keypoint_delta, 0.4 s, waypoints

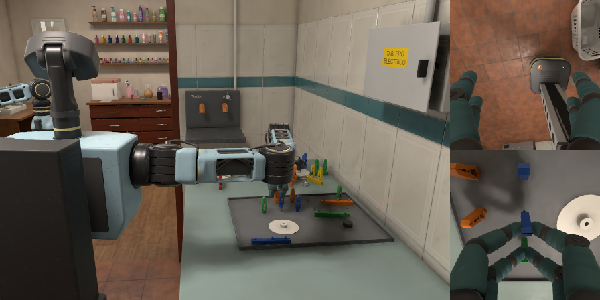R 180 503 1162, 0 100 0, 10 0 -99, 5, tips 19 -9 129, 19 12 130, -19 5 129, -19 -5 129. L -628 356 1210, 0 100 0, 100 0 -10, 112, tips 19 66 131, 19 -66 131, -19 -66 131, -19 66 131. Base. Camera 582, 0 28 96, 100 1 0

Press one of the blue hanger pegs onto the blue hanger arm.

R500471449501501494500501504t500521488i500465476m500471479r500529479 L500500500499500500499500500 B500500500
